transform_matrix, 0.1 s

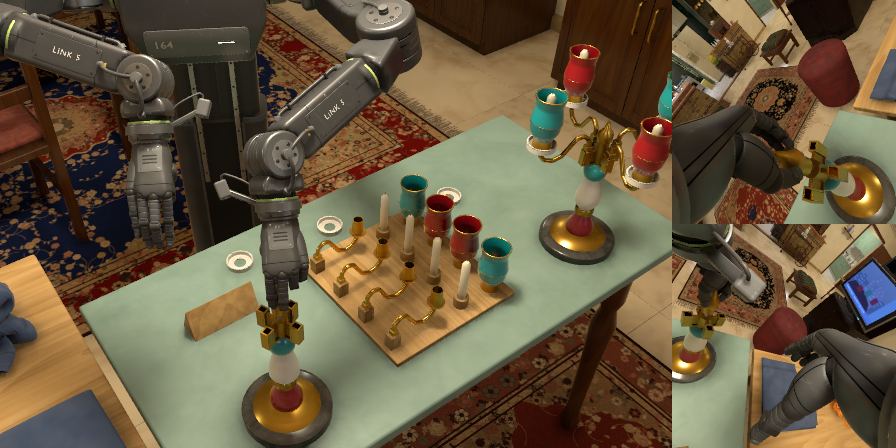R 575 -26 368, 0 0 -100, 100 0 0, 81, tips 13 -10 103, 18 89 104, 3 90 105, -11 90 102, -24 88 86. L 671 127 295, 0 0 -100, -100 -4 0, 23, tips 13 -21 104, 20 -56 105, 5 -57 105, -9 -36 47, -18 -36 42. Base. Camera 1412 151 1090, -74 6 -67, 9 100 -1
right matrix: 0.000 1.000 -0.002 0.575 1.000 0.000 -0.002 -0.026 -0.002 -0.002 -1.000 0.368; gripper: 0.081; thumb: 0.013 -0.010 0.103; index: 0.018 0.089 0.104; middle: 0.003 0.090 0.105; ring: -0.011 0.090 0.102; little: -0.024 0.088 0.086
left matrix: 0.041 -0.999 -0.003 0.671 -0.999 -0.041 0.002 0.127 -0.003 0.003 -1.000 0.295; gripper: 0.023; thumb: 0.013 -0.021 0.104; index: 0.020 -0.056 0.105; middle: 0.005 -0.057 0.105; ring: -0.009 -0.036 0.047; little: -0.018 -0.036 0.042
base: 0.000 0.000 0.000

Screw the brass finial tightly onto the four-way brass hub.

right matrix: 0.000 1.000 -0.003 0.575 1.000 0.000 -0.002 -0.026 -0.002 -0.003 -1.000 0.368
left matrix: 0.042 -0.999 -0.003 0.672 -0.999 -0.042 0.011 0.126 -0.011 0.003 -1.000 0.289; gripper: 0.008; thumb: 0.014 -0.038 0.099; index: 0.018 -0.048 0.103; middle: 0.005 -0.049 0.102; ring: -0.009 -0.036 0.046
